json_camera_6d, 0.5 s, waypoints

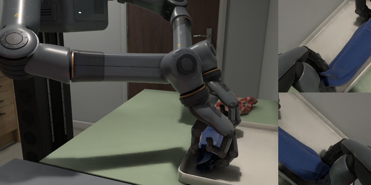R 162 146 613, -16 94 31, 93 25 -27, 37, tips 17 20 124, 26 74 124, 6 73 125, -13 40 67. L 236 98 797, -16 93 32, -80 -31 51, 37, tips 17 -20 124, 26 -74 124, 6 -73 124, -13 -40 67. Base. Camera 333, 0 -97 -26
{"right": {"position": [0.162, 0.146, 0.613], "rotation": [0.325, -0.251, 0.912, 0.932, 0.245, -0.265], "gripper": 0.037, "thumb": [0.017, 0.020, 0.124], "index": [0.026, 0.074, 0.124], "middle": [0.006, 0.073, 0.125], "ring": [-0.013, 0.040, 0.067]}, "left": {"position": [0.236, 0.098, 0.797], "rotation": [-0.577, 0.172, -0.799, -0.801, -0.311, 0.512], "gripper": 0.037, "thumb": [0.017, -0.020, 0.124], "index": [0.026, -0.074, 0.124], "middle": [0.006, -0.073, 0.124], "ring": [-0.013, -0.040, 0.067]}, "base": [0.000, 0.000, 0.000]}

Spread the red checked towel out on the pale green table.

{"right": {"position": [0.160, 0.136, 0.607], "rotation": [0.325, -0.251, 0.912, 0.932, 0.245, -0.265], "gripper": 0.037, "thumb": [0.017, 0.020, 0.123], "index": [0.026, 0.074, 0.124], "middle": [0.006, 0.073, 0.124], "ring": [-0.013, 0.041, 0.066]}, "left": {"position": [0.237, 0.087, 0.798], "rotation": [-0.577, 0.172, -0.799, -0.801, -0.311, 0.512], "gripper": 0.036, "thumb": [0.017, -0.020, 0.124], "index": [0.026, -0.073, 0.124], "middle": [0.006, -0.073, 0.124], "ring": [-0.013, -0.040, 0.066]}, "base": [0.000, 0.000, 0.000]}
